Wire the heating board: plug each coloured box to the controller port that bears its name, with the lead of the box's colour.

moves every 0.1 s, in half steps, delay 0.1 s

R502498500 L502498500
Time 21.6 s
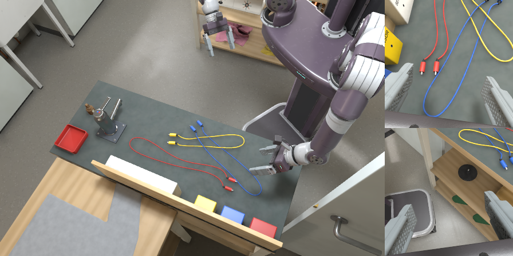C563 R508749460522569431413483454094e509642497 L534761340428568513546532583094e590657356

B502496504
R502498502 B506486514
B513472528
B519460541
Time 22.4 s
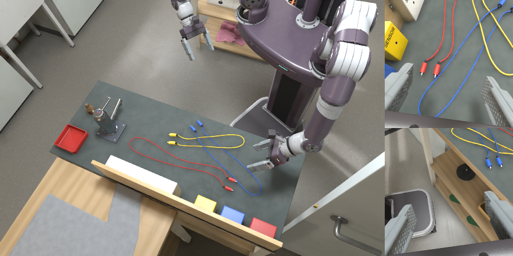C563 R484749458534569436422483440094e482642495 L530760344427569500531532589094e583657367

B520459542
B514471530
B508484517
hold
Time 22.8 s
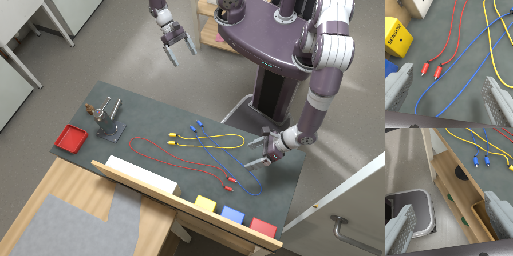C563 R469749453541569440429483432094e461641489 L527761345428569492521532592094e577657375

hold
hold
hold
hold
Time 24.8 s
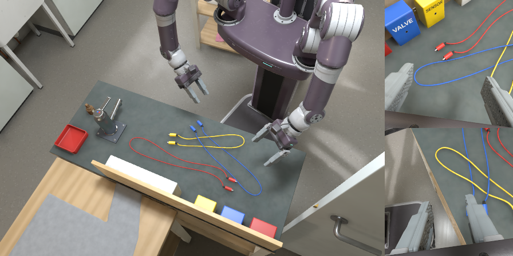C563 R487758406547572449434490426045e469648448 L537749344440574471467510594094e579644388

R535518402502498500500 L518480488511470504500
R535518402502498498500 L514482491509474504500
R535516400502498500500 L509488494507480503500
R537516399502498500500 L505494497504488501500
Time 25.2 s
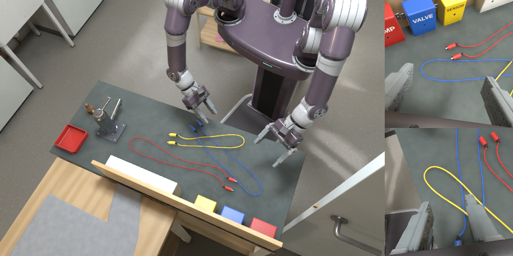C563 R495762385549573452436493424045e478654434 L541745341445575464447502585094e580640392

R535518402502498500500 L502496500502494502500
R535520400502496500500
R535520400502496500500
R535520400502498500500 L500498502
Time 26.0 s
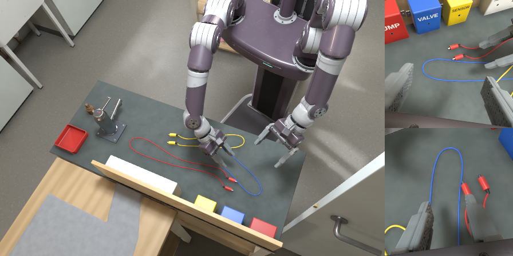C563 R511772343552575460440499420045e493677415 L541745341446575463444500583094e580639392

R517520447500498500500
R511520469
R503510485500500498500
hold
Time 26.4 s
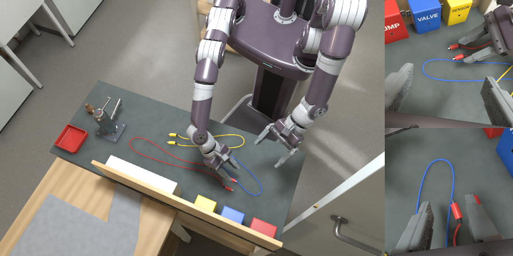C563 R514776334553576462442500419045e497693412 L541745341446575463444500583094e580639392

R498498502
hold
hold
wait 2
L499496504
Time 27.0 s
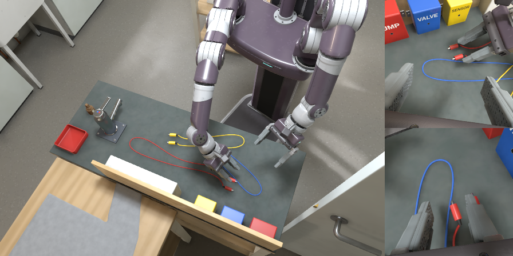C563 R514776333554575462442500419045e497695411 L541745341446575463444500583094e580639392

R499496504 L499496506
hold
hold
R500496502
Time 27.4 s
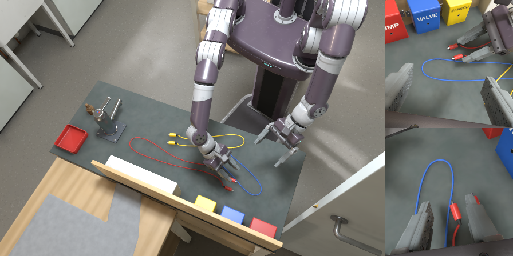C563 R514776333554575462442500419045e497694412 L541745341446575463444500583094e580639393

hold
R498500502500500500474
R497504503
R495506503
R494508501498498500500
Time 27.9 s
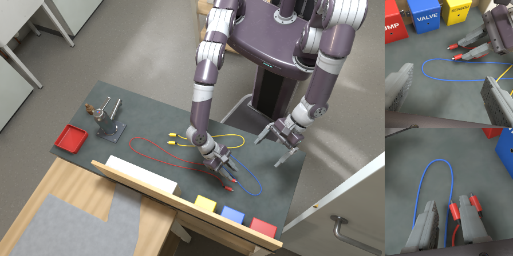C563 R514777333554575462442500419020e496695412 L541745341446575463444500583094e580639393

R494508501
R494508501
R494508501
R494508501
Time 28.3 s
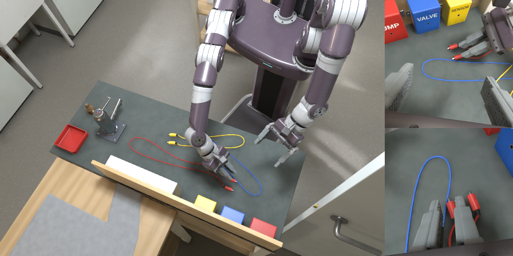C563 R512779333554575462442500418019e496698412 L541745341446575463444500583094e580639393

R495508503
R496508501500498500500
R496508501
R497510503
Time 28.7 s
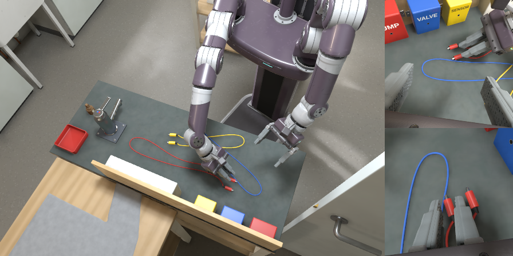C563 R511781333554575462443500418019e495702412 L541745341446575463444500583094e580639393

R498508502
R499510504
R501508504
R500508502
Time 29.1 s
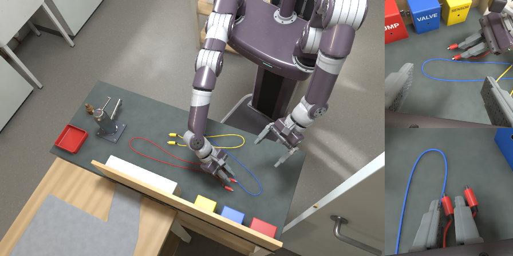C563 R511783333554575463443500418019e495705412 L541745341446575463444500583094e580639393

R500508502
R499510504
R498508502
R500508502
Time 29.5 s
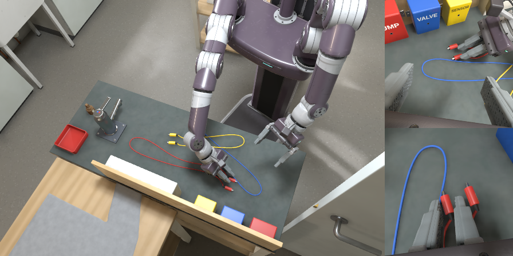C563 R511786333554575463443500418019e495708413 L541745341446575463444500583094e580639393

R501510504
R501508504
R501508504
R501508504
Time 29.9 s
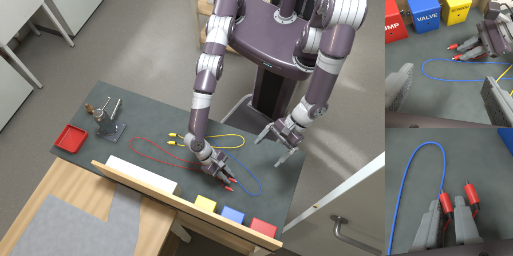C563 R511788332554575463443500418019e495712413 L541745341446575463444500583094e580639393

R499510504
R498508502
R501498504
hold
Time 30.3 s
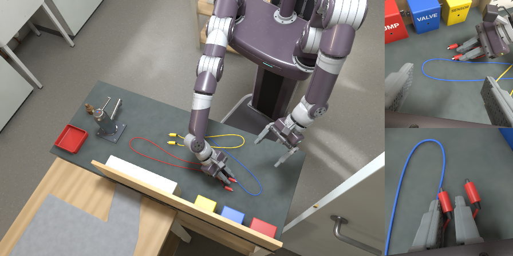C563 R511790332555575462443500418020e495715414 L541745341446575463444500583094e580639393

hold
R498498502
hold
hold
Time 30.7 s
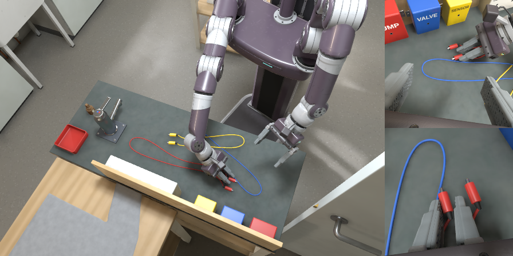C563 R511790333554575463443500418019e495714414 L541745341446575463444500583094e580639393

R502498502500500502515
R504498501
R508498498
R512498497
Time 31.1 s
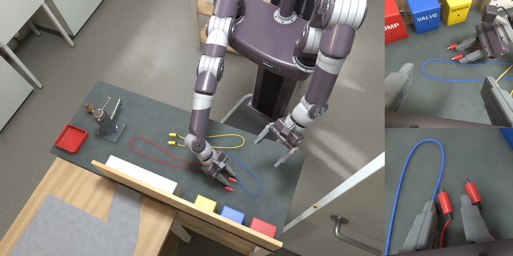C563 R511790332554576463443500418034e496714414 L541745341446575463444500583094e580639393

hold
R506498501498500500465
hold
hold
